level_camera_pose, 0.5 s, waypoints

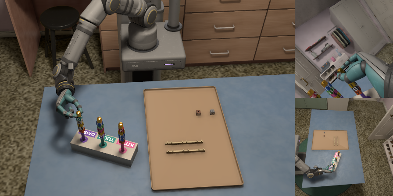R -225 835 750, 78 4 -63, -63 -1 -78, 4, tips 12 27 104, 13 52 104, 6 36 61. Base. Camera 1852, 0 71 70, 100 0 0
R444709438578504437437499422004t500500500i500500500m500500500 B500500500

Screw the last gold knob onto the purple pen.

R445709438499504400400500501000t501509497i501493497m500500494
